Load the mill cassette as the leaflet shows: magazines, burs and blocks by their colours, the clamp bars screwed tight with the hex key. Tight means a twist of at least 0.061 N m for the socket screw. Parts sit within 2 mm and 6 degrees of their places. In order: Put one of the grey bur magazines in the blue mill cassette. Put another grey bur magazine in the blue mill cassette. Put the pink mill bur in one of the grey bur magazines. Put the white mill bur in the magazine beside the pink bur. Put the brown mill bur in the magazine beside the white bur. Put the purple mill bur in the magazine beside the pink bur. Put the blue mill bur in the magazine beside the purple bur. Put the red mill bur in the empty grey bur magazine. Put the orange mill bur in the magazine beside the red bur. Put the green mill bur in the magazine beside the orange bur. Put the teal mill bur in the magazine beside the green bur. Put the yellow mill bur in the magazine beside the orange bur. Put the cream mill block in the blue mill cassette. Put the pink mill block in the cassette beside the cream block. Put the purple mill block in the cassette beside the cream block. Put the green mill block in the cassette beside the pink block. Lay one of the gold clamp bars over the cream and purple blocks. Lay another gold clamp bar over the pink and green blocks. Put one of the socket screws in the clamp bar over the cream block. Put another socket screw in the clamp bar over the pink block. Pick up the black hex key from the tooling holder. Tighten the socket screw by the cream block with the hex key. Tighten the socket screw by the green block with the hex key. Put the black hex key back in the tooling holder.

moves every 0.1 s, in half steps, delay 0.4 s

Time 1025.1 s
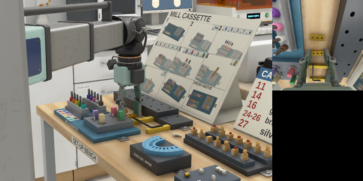C514 R497591549500600500582500558038e487533526

R445436422500508500500
R435460409500508500500
R433482401500508500500
R435506405500508500500
R442528412498508500500
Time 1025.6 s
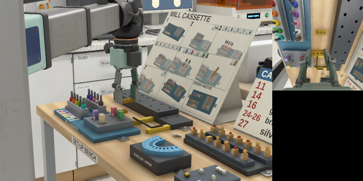C514 R493576542500600500583500556038e482520517

R459538442498506500500
R481538470
R495532492
R500526498
R500516500
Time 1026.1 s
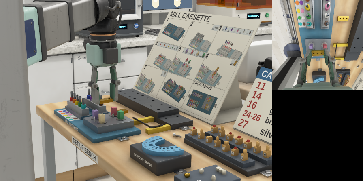C514 R479575522501600500586500551038e470521498

hold
hold
hold
R500508500
R500516500
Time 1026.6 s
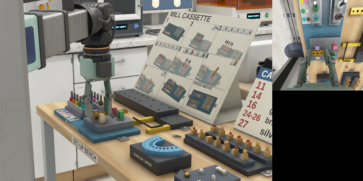C514 R478581520500600499587500550038e469525497

R500516500
hold
hold
hold
R500500500500500500510
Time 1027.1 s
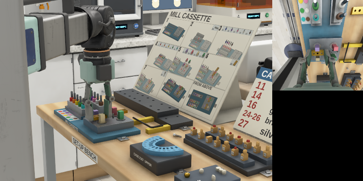C514 R478584520500600499587500550038e469527497

R500500500500500500503
R500486500
R500460500
R504438514
R513428541500500500503
R522440570
R531460593
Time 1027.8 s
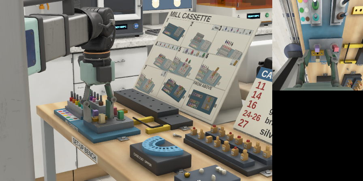C514 R478583520500600500587500550041e469525497

R534482605500502500500
R537500611
R537518611
R534534605
R531554593
